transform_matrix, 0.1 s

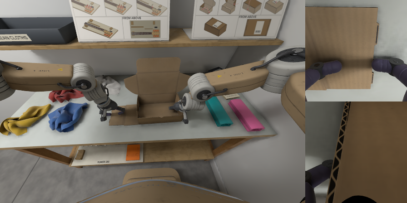R 472 -172 811, 51 0 -86, 0 100 0, 4, tips 0 -13 131, 0 8 129. L 454 201 800, 18 -4 -98, -3 100 -5, 39, tips 0 29 130, 0 -27 129. Base. Head -3 49. Camera 105 -3 1309, 66 -3 -75, -5 -100 0
right matrix: -0.861 0.002 0.509 0.472 0.001 1.000 -0.003 -0.172 -0.509 -0.002 -0.861 0.811; gripper: 0.004; thumb: 0.000 -0.013 0.131; index: 0.000 0.008 0.129
left matrix: -0.984 -0.035 0.175 0.454 -0.043 0.998 -0.044 0.201 -0.173 -0.051 -0.984 0.800; gripper: 0.039; thumb: 0.000 0.029 0.130; index: 0.000 -0.027 0.129
base: 0.000 0.000 0.000
head: -0.051 0.852

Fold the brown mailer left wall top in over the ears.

right matrix: -0.860 0.001 0.510 0.472 0.001 1.000 0.000 -0.172 -0.510 0.001 -0.860 0.811; gripper: 0.000; thumb: 0.000 -0.007 0.127; index: 0.000 0.000 0.124
left matrix: -0.983 -0.034 0.178 0.453 -0.059 0.989 -0.138 0.192 -0.171 -0.146 -0.974 0.801; gripper: 0.040; thumb: 0.000 0.028 0.130; index: 0.000 -0.028 0.131
